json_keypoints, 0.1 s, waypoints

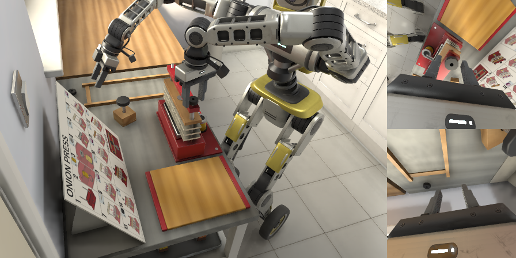R 544 -444 118, 48 -14 -87, 28 96 0, 48. L 452 -27 236, 0 0 -100, 100 -7 0, 47. Base. Camera 990 495 801, -54 -51 -67, -73 68 6
{"right": {"points": [486.6, -427.5, 222.0, 534.7, -476.3, 117.8, 553.6, -411.4, 118.1]}, "left": {"points": [452.6, -26.7, 355.8, 486.0, -29.1, 235.7, 418.6, -24.6, 235.8]}, "base": [0.0, 0.0, 0.000]}

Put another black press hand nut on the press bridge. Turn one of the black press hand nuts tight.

{"right": {"points": [500.8, -471.4, 201.0, 541.6, -526.5, 96.8, 569.4, -464.8, 97.1]}, "left": {"points": [452.7, -26.7, 356.0, 486.0, -29.2, 235.9, 418.7, -24.6, 236.0]}}
